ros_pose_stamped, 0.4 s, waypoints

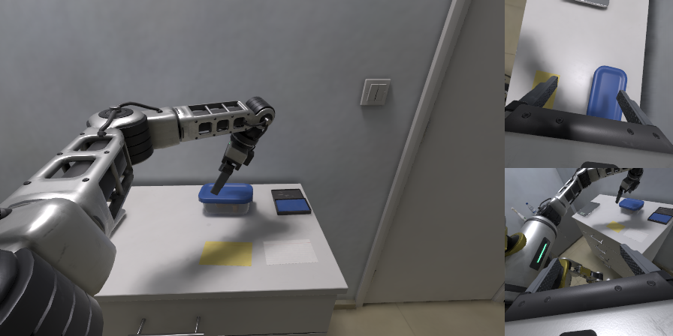R 306 -72 343, -24 86 -46, 97 20 -13, 110. L 432 491 150, -32 39 -86, 75 66 2, 110. Camera 107 63 440, 66 61 -44, 68 -73 0
right_pose: {position: {x: 0.3062, y: -0.0725, z: 0.3425}, orientation: {x: -0.566, y: -0.640, z: -0.283, w: 0.436}}
right_gripper: {position: 0.1100}
left_pose: {position: {x: 0.4323, y: 0.4909, z: 0.1495}, orientation: {x: -0.396, y: -0.880, z: -0.115, w: 0.237}}
left_gripper: {position: 0.1100}

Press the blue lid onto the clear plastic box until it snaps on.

right_pose: {position: {x: 0.3065, y: -0.0723, z: 0.3422}, orientation: {x: -0.566, y: -0.640, z: -0.283, w: 0.436}}
left_pose: {position: {x: 0.4201, y: 0.4851, z: 0.1545}, orientation: {x: -0.394, y: -0.880, z: -0.111, w: 0.239}}
